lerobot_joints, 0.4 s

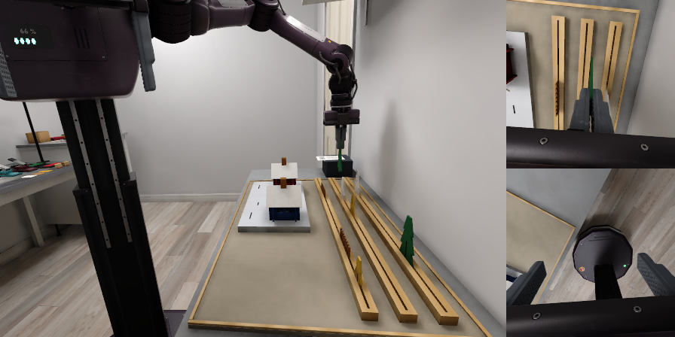R joints 145 -10 -133 96 -29 48 -158, 438 68 378, 0 0 -100, 0 -100 0, 110. L joints 51 111 -99 71 -49 26 25, 117 744 175, 0 1 -100, 56 83 1, 2. Torso joints 838. Base. Camera 739 104 349, -87 41 -27, 45 89 -7
{"right_j1.pos": 144.7, "right_j2.pos": -10.0, "right_j3.pos": -133.4, "right_j4.pos": 96.2, "right_j5.pos": -28.9, "right_j6.pos": 48.2, "right_j7.pos": -158.0, "right_grip.pos": 100, "left_j1.pos": 51.3, "left_j2.pos": 110.9, "left_j3.pos": -98.8, "left_j4.pos": 70.7, "left_j5.pos": -49.0, "left_j6.pos": 25.6, "left_j7.pos": 24.9, "left_grip.pos": 2, "t1.pos": 837.7, "forward.pos": 0.0, "left.pos": 0.0, "turn_left.pos": 0.0}

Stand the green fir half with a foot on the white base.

{"right_j1.pos": 144.6, "right_j2.pos": -10.0, "right_j3.pos": -133.4, "right_j4.pos": 96.1, "right_j5.pos": -28.9, "right_j6.pos": 48.2, "right_j7.pos": -158.0, "right_grip.pos": 100, "left_j1.pos": 54.1, "left_j2.pos": 120.4, "left_j3.pos": -101.5, "left_j4.pos": 96.1, "left_j5.pos": -45.2, "left_j6.pos": 12.8, "left_j7.pos": 35.4, "left_grip.pos": 0, "t1.pos": 837.7, "forward.pos": 0.0, "left.pos": 0.0, "turn_left.pos": 0.0}
